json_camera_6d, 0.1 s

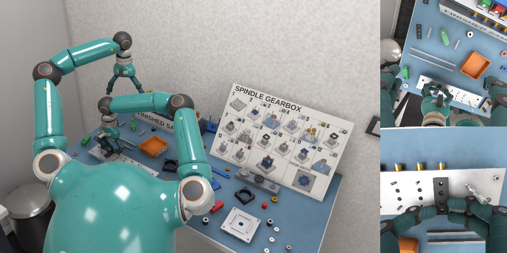R -330 104 1411, -7 78 62, -87 -35 35, 14, tips 0 -18 130, 12 13 130, -12 13 131. L -271 -140 1402, -6 78 62, 98 17 -12, 126, tips 0 75 145, 12 -74 147, -12 -74 147. Base. Camera 1014, 7 -78 -62
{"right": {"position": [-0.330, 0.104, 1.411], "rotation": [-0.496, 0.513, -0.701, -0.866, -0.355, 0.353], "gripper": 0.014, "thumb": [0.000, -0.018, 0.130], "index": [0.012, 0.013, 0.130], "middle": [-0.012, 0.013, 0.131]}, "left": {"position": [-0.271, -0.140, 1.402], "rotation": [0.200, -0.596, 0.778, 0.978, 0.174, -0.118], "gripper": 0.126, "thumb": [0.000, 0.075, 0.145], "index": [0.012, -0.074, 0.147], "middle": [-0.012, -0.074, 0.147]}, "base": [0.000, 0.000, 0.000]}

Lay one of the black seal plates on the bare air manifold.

{"right": {"position": [-0.331, 0.108, 1.414], "rotation": [-0.498, 0.512, -0.700, -0.864, -0.357, 0.354], "gripper": 0.000, "thumb": [0.000, -0.014, 0.127], "index": [0.012, 0.011, 0.129], "middle": [-0.012, 0.007, 0.128]}, "left": {"position": [-0.270, -0.140, 1.402], "rotation": [0.200, -0.596, 0.778, 0.978, 0.174, -0.118], "gripper": 0.126, "thumb": [0.000, 0.075, 0.145], "index": [0.012, -0.074, 0.147], "middle": [-0.012, -0.074, 0.147]}, "base": [0.000, 0.000, 0.000]}
